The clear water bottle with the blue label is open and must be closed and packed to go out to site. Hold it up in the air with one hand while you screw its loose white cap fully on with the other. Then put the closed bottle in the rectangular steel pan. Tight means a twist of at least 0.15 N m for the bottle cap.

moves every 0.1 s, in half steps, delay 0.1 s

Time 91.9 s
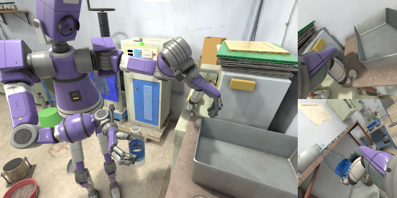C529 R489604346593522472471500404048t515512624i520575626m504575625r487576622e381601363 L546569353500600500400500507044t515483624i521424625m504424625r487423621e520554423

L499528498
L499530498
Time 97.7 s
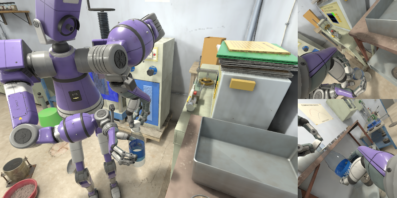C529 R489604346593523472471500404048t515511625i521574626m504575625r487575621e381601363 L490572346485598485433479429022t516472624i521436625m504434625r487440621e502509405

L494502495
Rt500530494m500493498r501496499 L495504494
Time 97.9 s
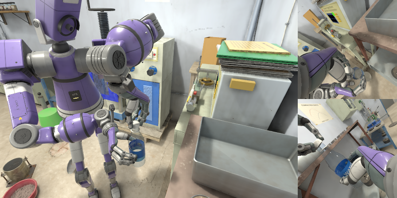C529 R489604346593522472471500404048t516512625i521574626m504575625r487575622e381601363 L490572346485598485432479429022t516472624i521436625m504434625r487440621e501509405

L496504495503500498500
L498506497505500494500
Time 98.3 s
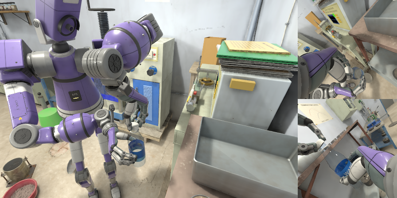C529 R489604346593522472471500404048t516512625i521575626m504575625r488575621e381601363 L489573345489599488432484429022t516472624i521436625m504434625r487440621e500509402

L499504498515500484500t502479494i499512496m501509497
L500506500517500485500t502481494
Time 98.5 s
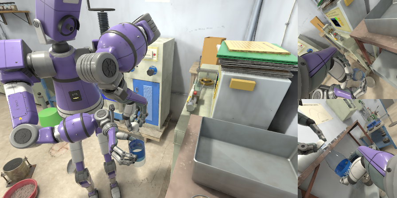C529 R489604346593523472471500404048t516512625i521575626m504575625r488575621e381601363 L489573345494600494431492428022t516472624i521436625m504434625r487440621e497509399

L500504500510500490500t502478493i499513496
Lt502475491i499514495m500510496
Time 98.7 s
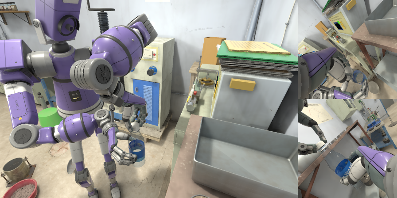C529 R489604346593523472471500404048t515512625i521575626m504575625r488575621e381601363 L489574345499600500431499428022t516473624i521436625m504435625r487440621e494509396

Lt502477493i499513496
Lt502482495i499510497m500508497
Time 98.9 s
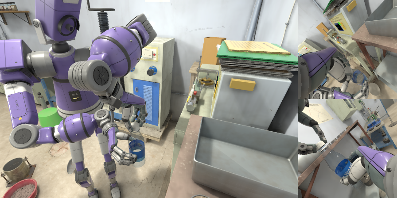C529 R489604346593523472471500404048t515512625i521575626m504575625r488575621e381601363 L490574346500600500431500428022t516472624i521436625m504435625r487440621e494509395

L499502498498504501500
L499502498500520500500
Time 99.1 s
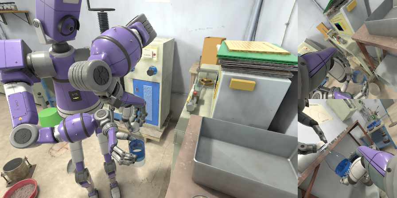C529 R489604346593523472471500404048t515512625i521575626m504575625r488575621e381601363 L490574345500600500431500428022t516473624i521436625m504435625r487440621e494509395

L500500500500538500500t501480494i499511497e505484516
L498500501500560500500t501477493i499512496m501509497
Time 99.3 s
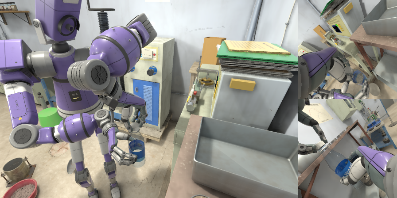C529 R489604346593523472471500404048t515512625i521575626m504575625r488575621e381601363 L489574345500600500424500435022t517473624i521436625m504435625r487440621e494509396

L497502500500578500500t500480493m501508497
L497502500500586500500t500481494i499511496
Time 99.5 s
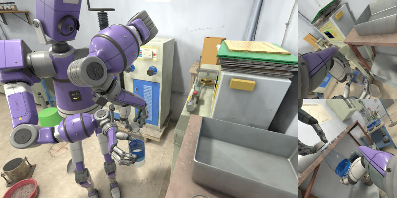C529 R489604346593523472471500404048t515512625i521575626m504575625r488575621e381601363 L489574345500600500410501457022t517472624i521436625m504435625r487440621e495507399

L497502500500586503500t500478493i499513496e536492553
L496502501500586503500t500475492i500514496m501509497
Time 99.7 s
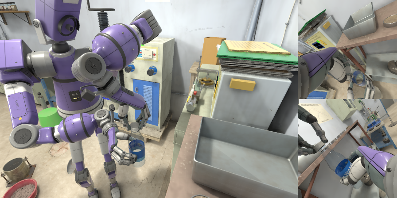C529 R489604346593523472471500404048t515512625i521575626m504575625r488575621e381601363 L489574345500600500401500489022t517473624i520436625m504435624r487440621e499506403

L497502502500586500500t500474491i500515495e553526560
L497502502500588500500m501510497
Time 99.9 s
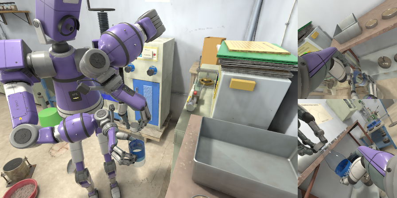C529 R489604346593522472471500404048t515512625i521575626m504575625r488575621e381601363 L488574345500600500402500521022t517472624i521436625m504435625r487440621e503506410

L500502503498586501500
L500500503498584501500
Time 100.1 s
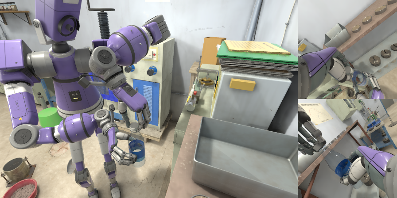C529 R489604346593523472471500404048t515512625i521575626m504575625r488575621e381601363 L488574345500600500415500553022t516472624i521436625m504435625r487440621e509510417

L500502503501586502500e540536575
L500502503501586502500
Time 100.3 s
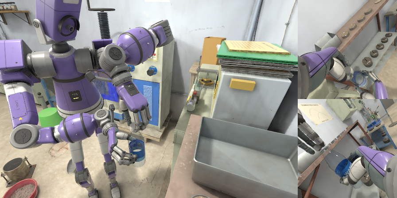C529 R489604346593522472471500404048t515512625i521575626m504575625r488575621e381601363 L488574346500600500436500577022t516472624i521436625m505435625r487440621e514514425

L500502503501586502500
L501502504500588500500
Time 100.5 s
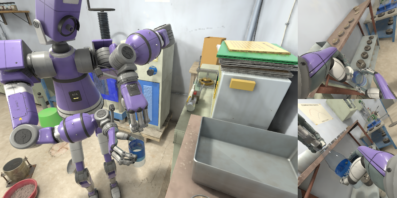C529 R489604346593522472471500404048t515512625i521575626m504575625r488575621e381601363 L488574346500600500465500594022t516472624i521436625m505435625r487440621e518518432

L502502503501586502500e513532532
L502502503501586502500
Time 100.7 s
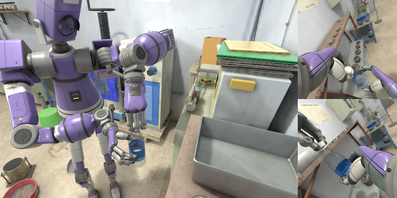C529 R489604346593522472471500404048t515512625i521574626m504575625r488575621e381601363 L488574347501600500497500600022t516472624i521436625m505435625r487440621e520522437

L501502502500588503500
L503502500501588502500
